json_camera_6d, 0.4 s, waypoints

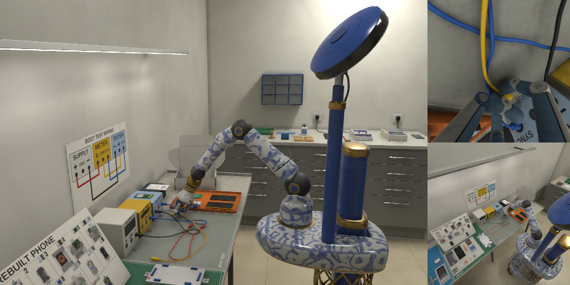R -186 371 1709, -43 89 17, -90 -40 -20, 14, tips 0 28 101, 10 3 131, -6 -1 128. Base. Camera 771, -2 -97 -24
{"arm": {"position": [-0.186, 0.371, 1.709], "rotation": [0.110, 0.242, -0.964, -0.896, -0.397, -0.202], "gripper": 0.014, "thumb": [0.000, 0.028, 0.101], "index": [0.010, 0.003, 0.131], "middle": [-0.006, -0.001, 0.128]}, "base": [0.000, 0.000, 0.000]}

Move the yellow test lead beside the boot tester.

{"arm": {"position": [-0.191, 0.351, 1.706], "rotation": [-0.043, 0.245, -0.969, -0.901, -0.429, -0.069], "gripper": 0.016, "thumb": [0.000, -0.017, 0.133], "index": [0.015, 0.010, 0.133], "middle": [-0.018, 0.011, 0.134]}, "base": [0.000, 0.000, 0.000]}
